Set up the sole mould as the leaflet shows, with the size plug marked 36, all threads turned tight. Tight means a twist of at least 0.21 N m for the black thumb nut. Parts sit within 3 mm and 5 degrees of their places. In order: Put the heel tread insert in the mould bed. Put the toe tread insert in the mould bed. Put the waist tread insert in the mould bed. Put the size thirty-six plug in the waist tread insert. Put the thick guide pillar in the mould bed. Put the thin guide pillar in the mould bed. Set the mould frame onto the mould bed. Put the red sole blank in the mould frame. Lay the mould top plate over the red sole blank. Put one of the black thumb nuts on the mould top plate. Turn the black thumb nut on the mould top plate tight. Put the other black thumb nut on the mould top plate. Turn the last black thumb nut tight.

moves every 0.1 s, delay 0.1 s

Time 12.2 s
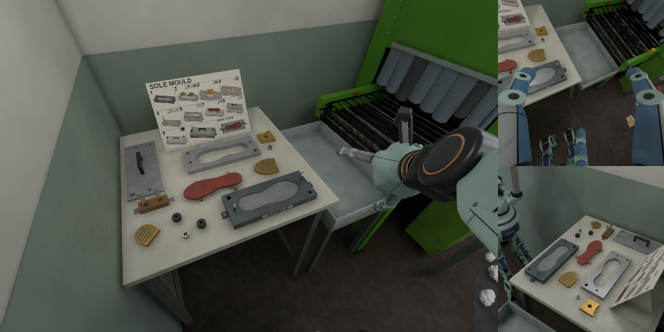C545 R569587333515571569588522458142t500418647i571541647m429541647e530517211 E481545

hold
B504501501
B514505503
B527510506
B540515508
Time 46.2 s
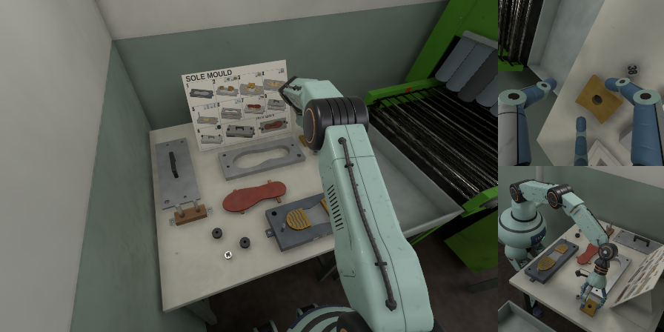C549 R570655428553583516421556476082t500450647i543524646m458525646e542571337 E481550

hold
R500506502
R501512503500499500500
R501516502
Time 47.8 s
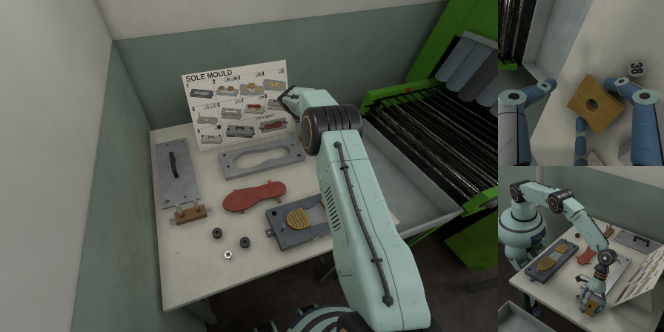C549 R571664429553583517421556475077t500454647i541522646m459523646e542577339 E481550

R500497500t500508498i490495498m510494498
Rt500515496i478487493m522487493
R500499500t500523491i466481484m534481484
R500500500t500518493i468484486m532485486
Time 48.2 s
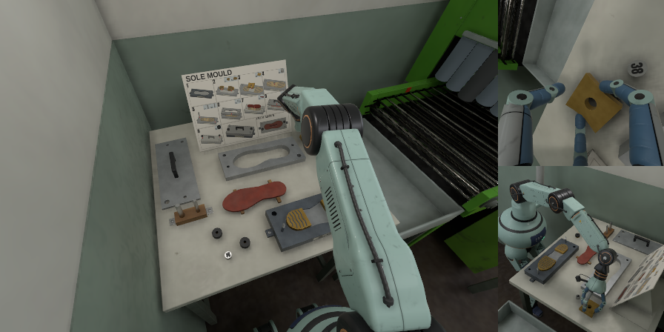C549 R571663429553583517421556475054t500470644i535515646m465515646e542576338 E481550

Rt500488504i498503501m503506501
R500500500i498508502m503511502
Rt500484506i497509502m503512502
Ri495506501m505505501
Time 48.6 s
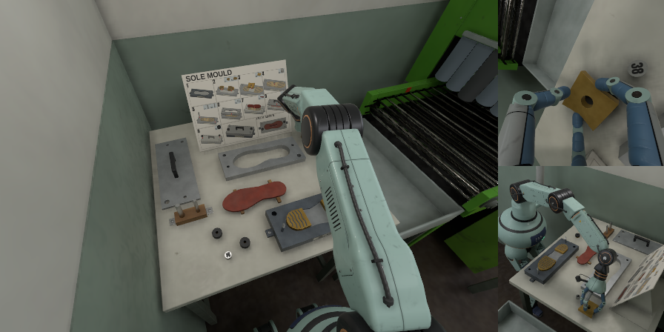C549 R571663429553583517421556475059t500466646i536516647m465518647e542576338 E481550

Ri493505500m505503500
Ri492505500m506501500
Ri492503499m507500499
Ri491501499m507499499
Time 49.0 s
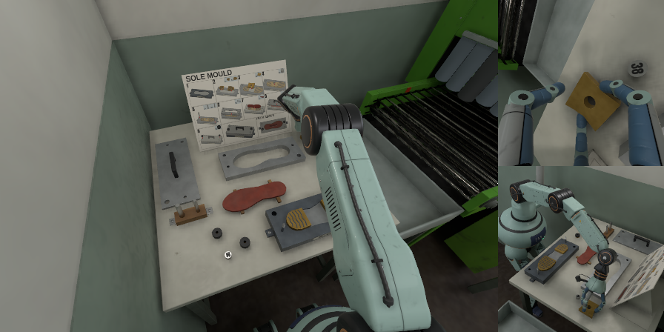C549 R571663429553583517421556475063t500464647i535521648m465521648e542576338 E481550

Ri491500498m508498499
R500500500i490499498
R500495500m509497498
R500488500i490498498m510497498
R500483500i489497497
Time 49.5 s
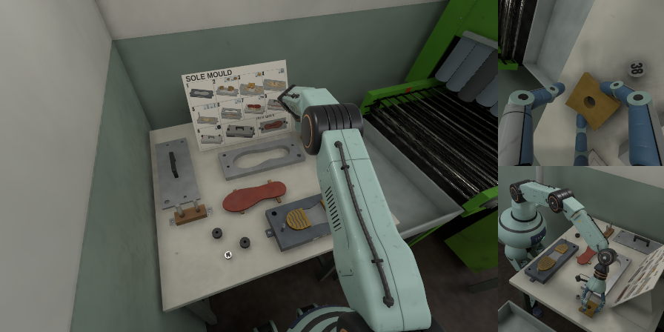C549 R571662429553583517421556475062t500464647i534522648m465521648e542575338 E481550

R500483500i489496497m511496497
R500489500i489495497m512496497
Ri488495497m513496497
Rm513496497
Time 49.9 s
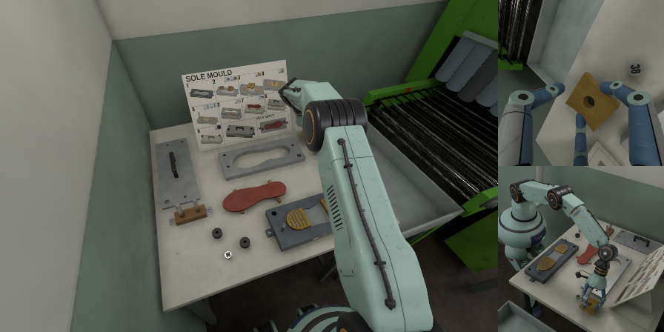C549 R571656429553583517421556475061t500464647i534520647m465519647e542572337 E481550

Ri487496497
R500498499i487496496m514496496
R499493493501499501500i486495496m515496496
R498487485502498503500
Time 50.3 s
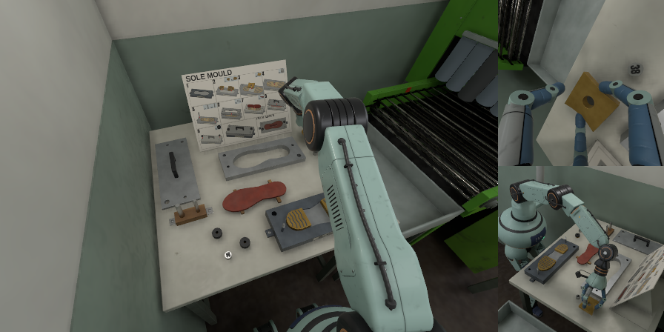C550 R571655428553583518421556475060t500464647i534519647m466518647e542569336 E481550

R497485471504497506500i485496496m515497496
R496487456506495508500m516497496
R495488445507494509500i484496496
R494489439507493510500i483496496m517497496
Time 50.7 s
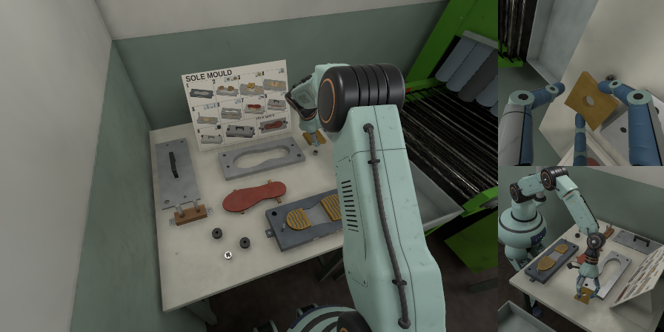C549 R568650411542586529417550474060t500464647i534518646m466518647e544544323 E481550

R493491436506494509500
R492492435503496507500i482497496m518497496
R492493437500498504500
R492494439498500501500i481497496
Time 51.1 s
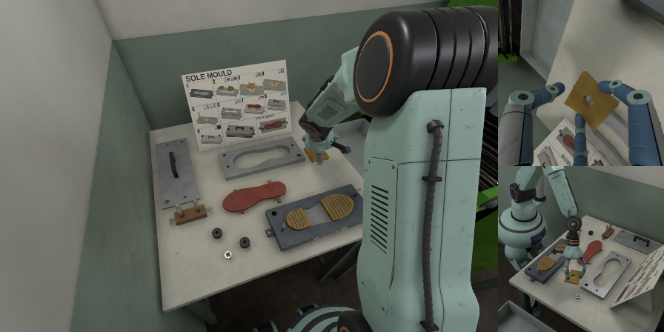C549 R565646388532587538415543471060t500464647i534518646m466518647e545528308 E481550

R491495438496502497500m519497495
R490496439495503494500i480497496
R489498438494504490500m520497495
R490500440494506487500i479496495
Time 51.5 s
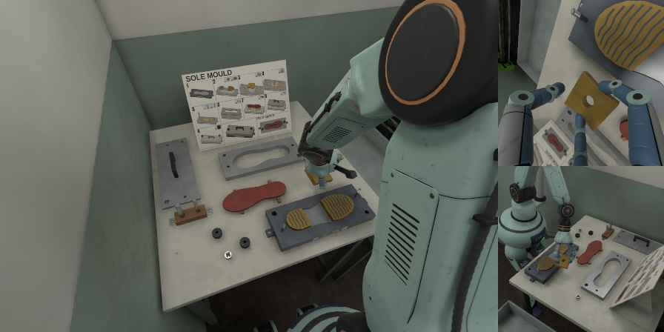C549 R561643361537587533416547471060t500464647i534518647m466518647e543518292 E481550

R491505446495506487500
R492510452495505488500i478496495m521497495
R494515466496504491500i478496494
R497516482498503495500
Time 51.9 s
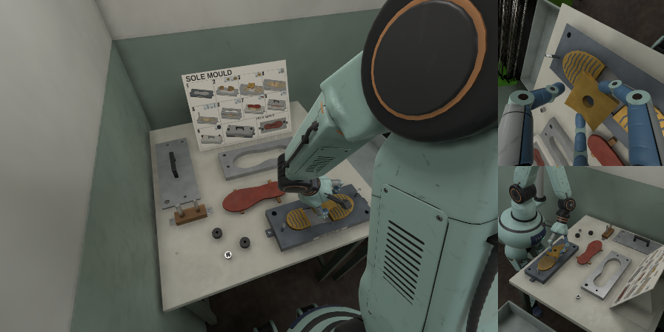C549 R557647337555580524424560474060t500464647i534519647m466519647e536517288 E481550

R499511492i477496494m522496494
R500504498i477496493
Ri476496493m523496494
hold
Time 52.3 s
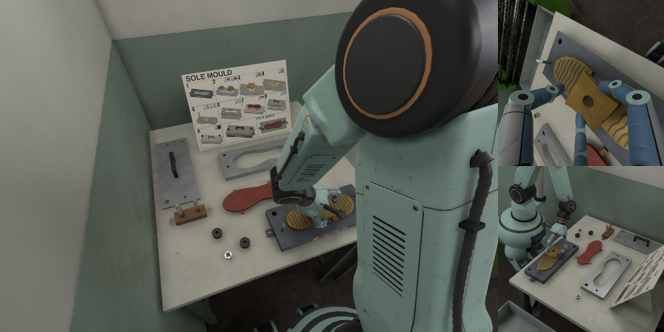C549 R557649335557579523425561475060t500464647i534519647m466519647e534518291 E481550

hold
R499501500500501497500i475495492m524496493
R497504499500502495500
R497506500500502496500m525496493
R498507500500501498500i474495492
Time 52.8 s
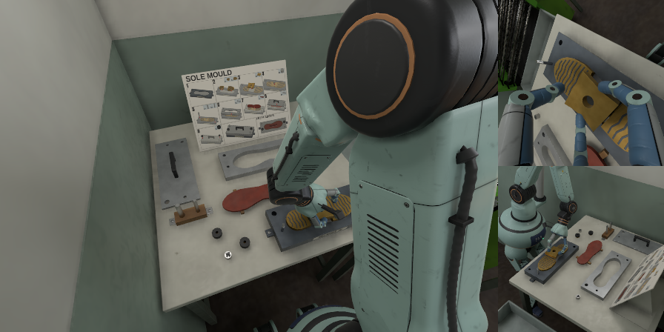C549 R557651335561576522427564476060t500464647i534519647m466519647e531521294 E481550

R500505500m526495493
R500503500
R498502500i473495491m526495492
R497501499499500500500m527495492
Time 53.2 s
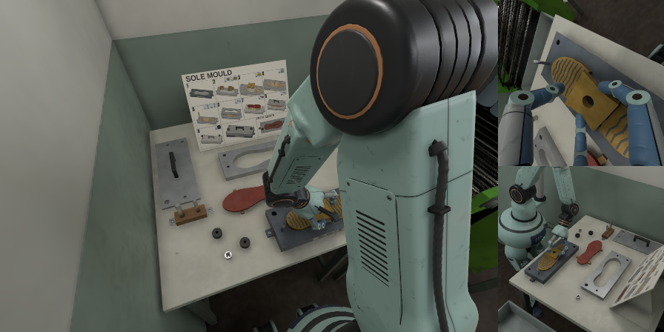C549 R556653335562576522428565476060t500464647i534519647m466519647e530522296 E481550

R499501499499500501500
R501503500499500503500
R502504500499500504500i472495491m528495491
R502504501499500504500
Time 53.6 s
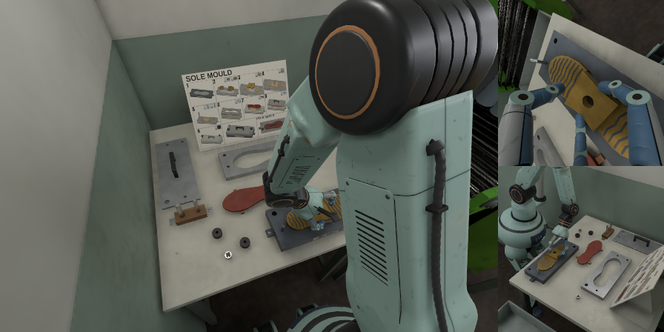C549 R556654335559578520426563475059t500464647i534518647m466519647e531522296 E481550

R501503501i472495490m529495491
R500502500i471495490
R500502500m529495490
R500503500m530495490
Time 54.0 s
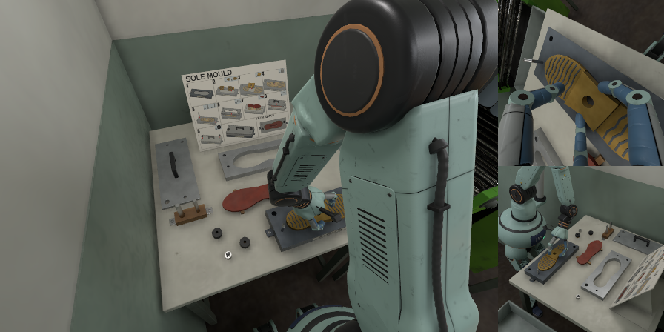C549 R556655335557579520425561475059t500464647i533518647m466518647e531522297 E481550

Ri470495490m530495490
hold
Rm530497490
Ri469496489m531497490
hold
R501501499
Ri468496489
Rm532498490
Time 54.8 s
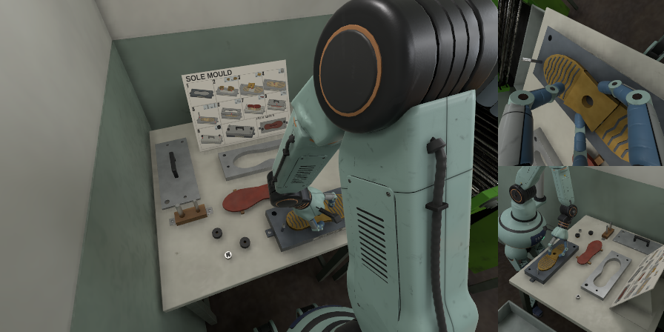C549 R556656335557580520424561475059t500464647i534518647m466517646e531522297 E481550

Ri468496488
Ri467496488m533498490
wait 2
R501501498m534499490
Ri466496488
hold
Ri467496488m536497489
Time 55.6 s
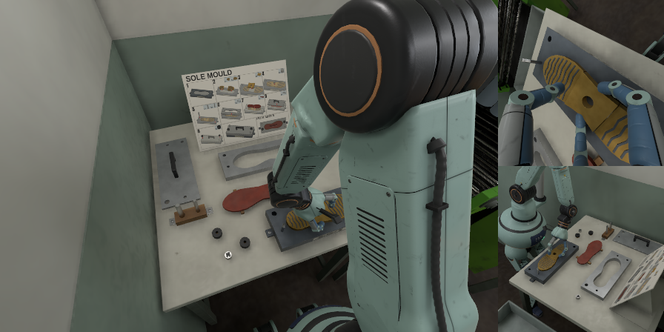C549 R557656334557580520424561475059t500464647i533518646m465519647e531522297 E481550

Rm536497488
Ri466495488
Rm537496487
hold
Rt500494500i471499490m533499489
R502499500t500482500i481506494m523506493
R504498500t500476500i490512498m514512497
R505498500i494513498m510513497
R504498500i498512499m507511498
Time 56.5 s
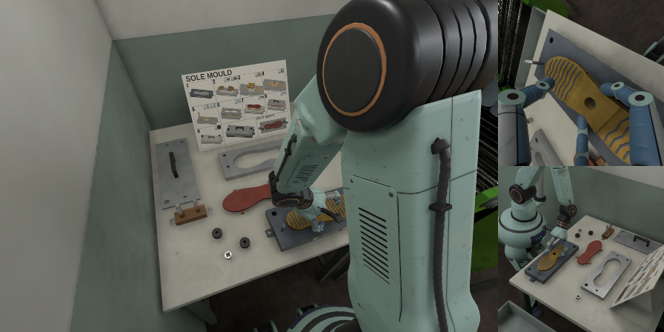C549 R558655335557579520424561475080t500441647i533526646m464527647e532522296 E481550

R503499500i501513500m505512499
R502499500t500499500i506510501m503511499
R501500500i509509501m500510499
R501501500i513508500m496508499
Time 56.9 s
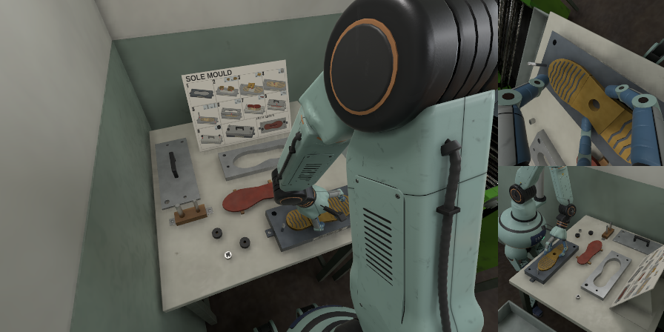C549 R559654335557580520424561475089t500438647i535532646m464534646e533521295 E481550

Ri515508500m493507500
R501500500i517507500m491506500
R501493500i517507499m488506500
R500486500i516506499m488504500
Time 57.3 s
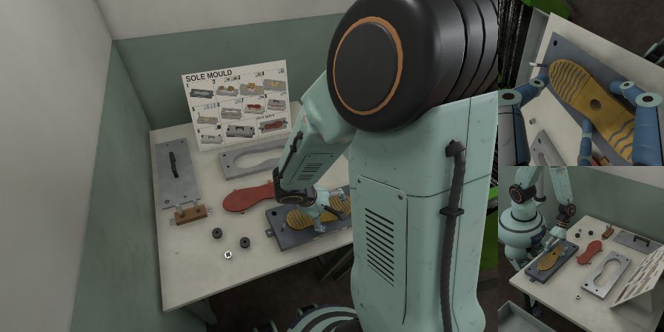C549 R559652335557580520424560475106t500438647i550537647m456540646e534520294 E481550

R500481500i507498500m492497500
R500482500i500493501m495493501
R500489500m496492501
Ri497495500m498494500
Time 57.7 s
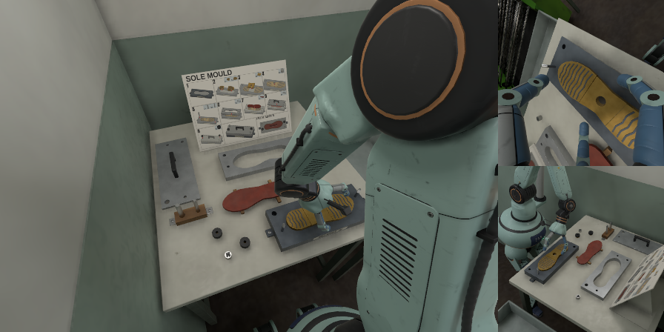C549 R559646335557580520424560475111t500438647i556534647m448536647e536517288 E481550

hold
Ri499499500
hold
hold
R495491501501500504500t500510500i490494500m510494500
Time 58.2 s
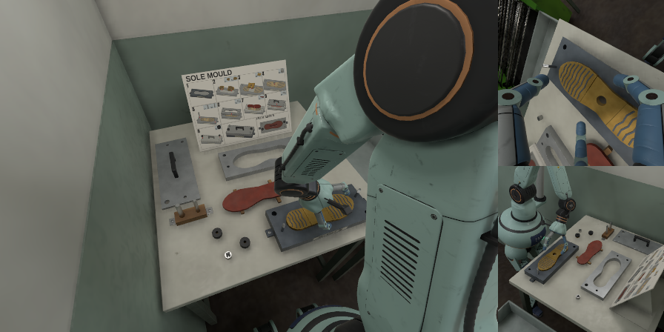C549 R559645335557580520425561475108t500438647i554531647m446531647e536516288 E481550

R487483502503500509500t500511500
R470484502507500519500t500509500i490494500m510494500
R454489503510500529500t500505500i490494500m510494500
R443494502510501533500t500504500i489494500m510494500
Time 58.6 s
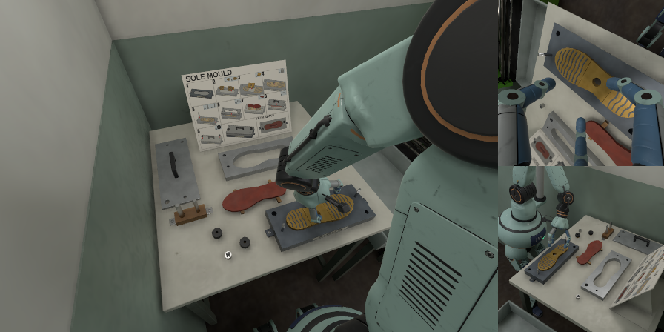C549 R546640336535590528411541480082t500449647i542524647m458524647e541510274 E481550

R438498500507503532500t500504500i489494500m510494500
R437503493503506528500t500511500i489494500m511494500
R438508484499509523500t500512500i489494500m511494500
R441512475494510517500t500512500i489494500m511494500
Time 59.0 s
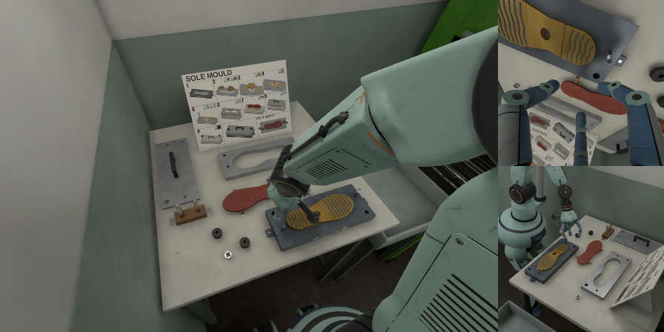C549 R519640333501595532400504491055t500460647i529517647m471517647e541509269 E481550

R444515467491510513500t500513500i495497500m505497500
R448518460488510508500t500512500i495497500m505497500
R453520457485510504500t500508497i489494496m511494496
R458522458484510500500t500504500i498499500m502499500
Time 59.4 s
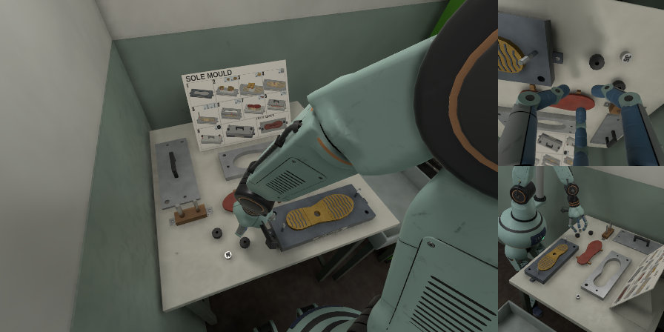C549 R497647317494598518401492507032t500474646i520512646m480512646e534511274 E481550

R463522461484510497500t500508497i491495496m509495496
R474521471487507496500t500500501i504502501m496502501
R486519483492504497500t500499501i504502501
R494511492m495503502
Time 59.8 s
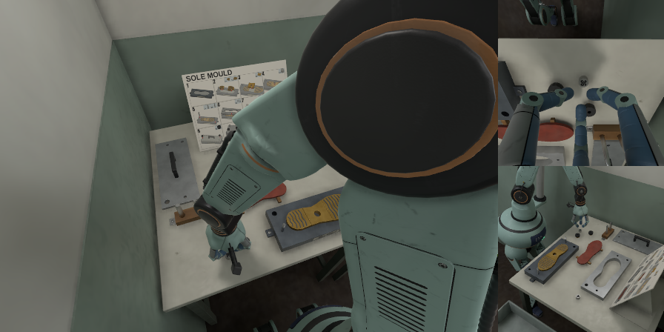C549 R486656305500600502402500519028t500477646i519511645m481511645e521517280 E481550

R498504497
R500501499499500501500
hold
hold
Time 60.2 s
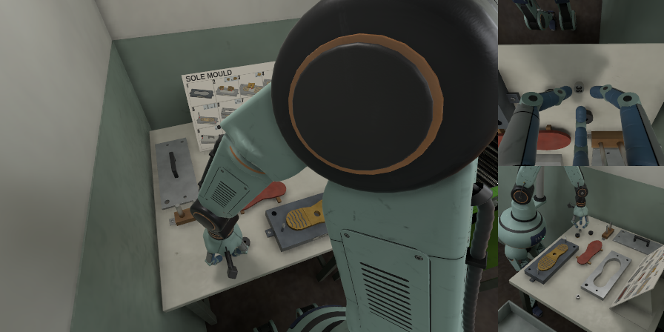C549 R485657304500600500402500520032t500476647i521512646m479512646e520517281 E481550

R502510500
R503519500
R502520500
R500515500
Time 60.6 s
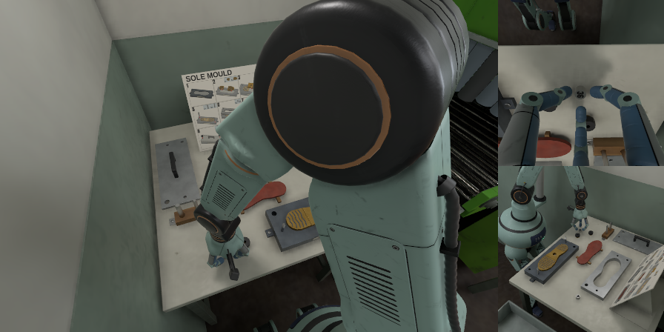C549 R486663304500600500402500520032t500476647i521512646m479512646e516520284 E481550

R500509500
hold
hold
hold
Rt500511500i491495501m509494501
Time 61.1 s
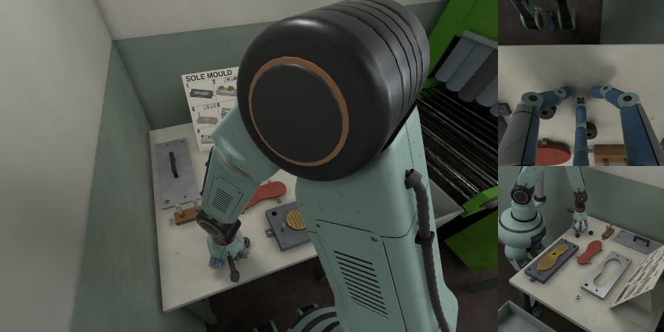C549 R486665304500600500402500520032t500476647i521512646m479512646e515522286 E481550

hold
Rt500502499i497498499m502499499
Rt500506497i493496496m508496496
Rt500511495i488493493m513493493
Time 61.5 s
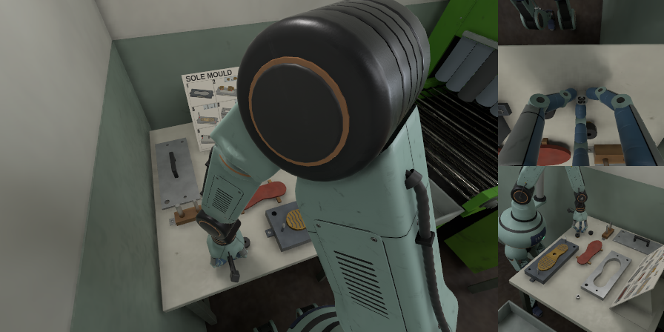C549 R486665304500600500402500520018t500483646i515509646m485508646e515522286 E481550

Rt500515494i483490491m518490491
Rm516490491
hold
hold
R500499500
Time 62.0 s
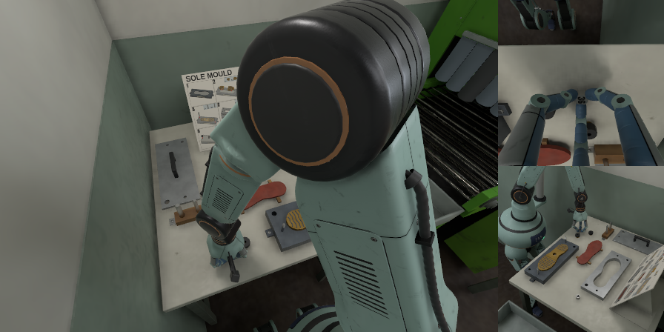C549 R486665304500600500402500520014t500486646i514508646m487508646e515522286 E481550

R500494500
R500488500
R500484500
R500484500
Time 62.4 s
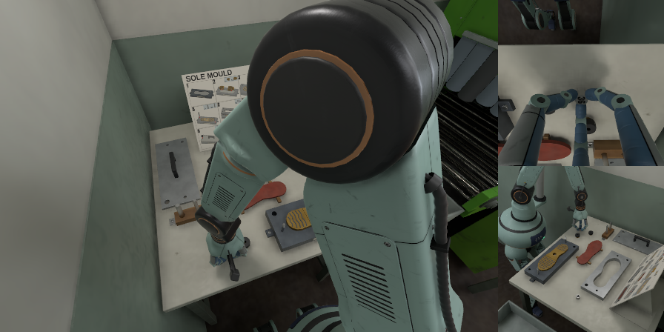C549 R486661304500600500402500520014t500486646i514508646m487508646e518519283 E481550

R500490500
hold
hold
hold
R505492504501502501500
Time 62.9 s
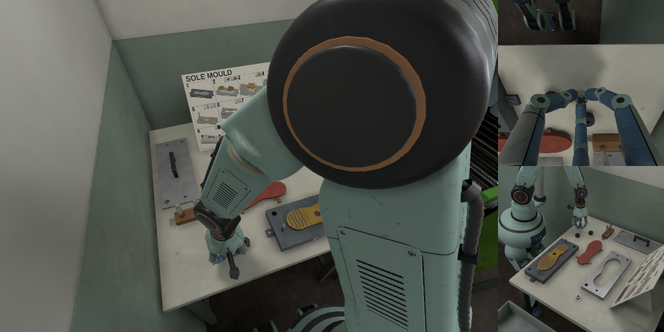C549 R486658304500600500402500520014t500486646i514508646m487508646e520518281 E481550

R511485509502505502500
R522481517504510505500
R533480525506515507500
R540479532508520507500
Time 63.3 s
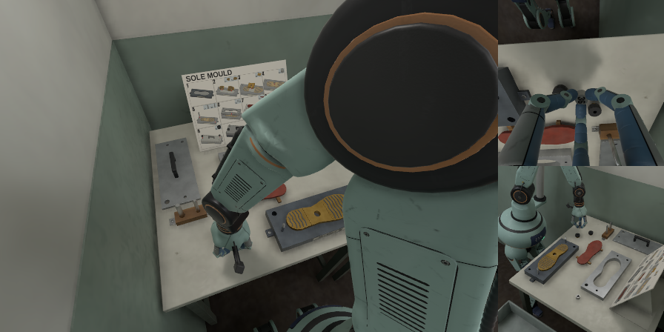C549 R492652310494600505405493530014t500486646i514508646m487508646e531513277 E481550

R544480534508522506500
R547482532507522503500
R551484530505523501500
R554487524502524500500
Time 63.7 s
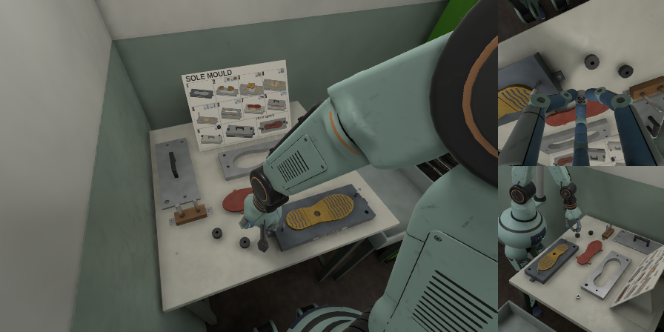C549 R511644324490598518420482557014t500486646i514508646m487507646e541509269 E481550

R558491519499525499500
R560496515495525498500i484491491m516492491
R561501512491524497500
R556505510488521497500
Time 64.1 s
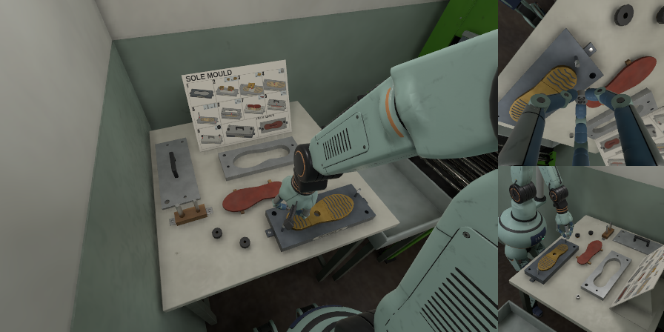C549 R533640331496598517442483580014t500486646i514508646m487508646e544509268 E481550

R548508508488519498500
R533512505491513498500
R518514502495507498500
R507510500497503499500
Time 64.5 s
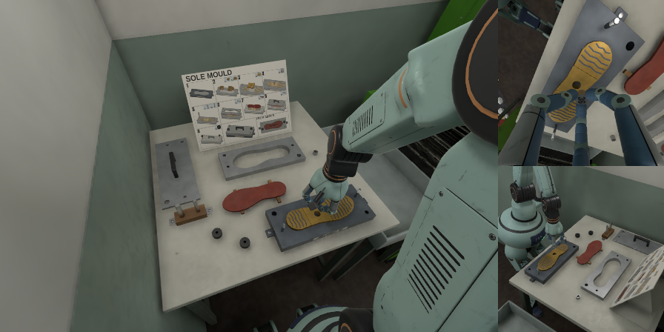C549 R554644334500600501466499594014t500486646i514508646m487508646e547512281 E481550

hold
hold
hold
hold
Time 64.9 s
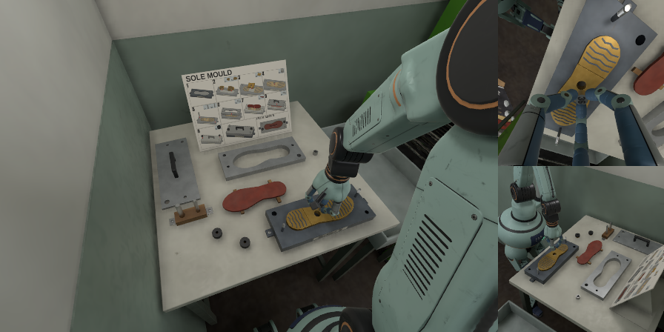C549 R555646334501600500468501595014t500486646i514508646m487508646e548513282 E481550

R500509500
R500517500
R500520501
R500518501499500500500
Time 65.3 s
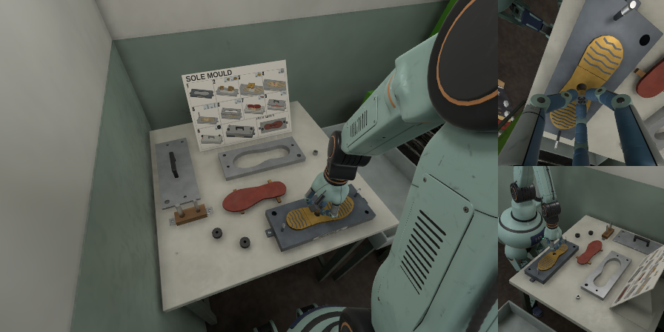C549 R555651334501600499468501595014t500486646i514508646m487508646e548515288 E481550

R500513500
R500507500
R500503500
R500503500
